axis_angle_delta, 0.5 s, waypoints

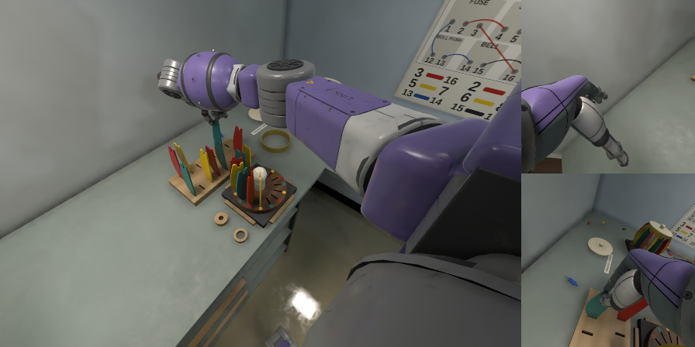R 663 -311 154, 18 1 -98, 7 -100 1, 0, tips 15 37 124, 16 58 125, 6 43 74, -10 41 66. L 448 271 412, 0 0 -100, -100 0 0, 96, tips 15 12 123, 21 -106 124, 4 -106 125, -13 -107 122. Base. Head -41 49. Camera 113 -51 558, 49 -42 -76, -65 -76 0

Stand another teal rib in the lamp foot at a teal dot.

right position: 0.0 0.0 -0.2; thumb: 0.1 1.3 -0.5; index: 0.2 -1.3 -0.4; middle: 0.0 0.0 -0.2; ring: 0.0 0.0 -0.1
left position: 0.0 0.0 0.0
base: 0.0 0.0 0.0
